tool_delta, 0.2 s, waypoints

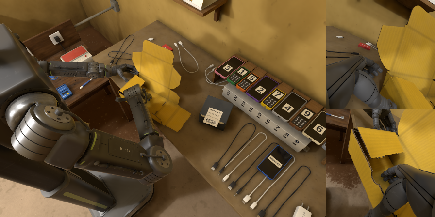R -174 794 528, -6 99 -16, 14 16 98, 81, tips 13 -11 103, 18 89 104, 5 87 107, -11 90 102, -23 88 86. L -225 765 702, 78 41 -47, -52 1 -86, 67, tips 12 4 104, 18 -76 105, 3 -76 105, -10 -77 102, -23 -77 91. Base. Camera 1668, -7 84 54, 100 9 0

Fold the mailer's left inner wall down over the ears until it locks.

R500503518506501500500t500500500i500500500m499501502r500501500l500500500 L502495509482500508486t503497501i500500500m500500500r500500500l500500500 B500500500
